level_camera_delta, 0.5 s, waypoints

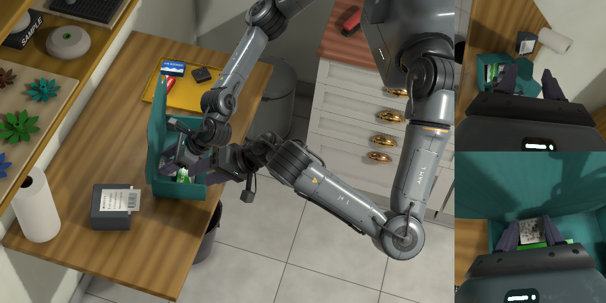R -153 1560 1166, -67 74 8, 10 -1 99, 51. L -45 1347 971, -75 64 14, -66 -75 -10, 51. Base. Camera 1620, 1 79 61, 100 -1 0

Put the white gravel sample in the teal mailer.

R499528501499500500497 L500500500 B500500500
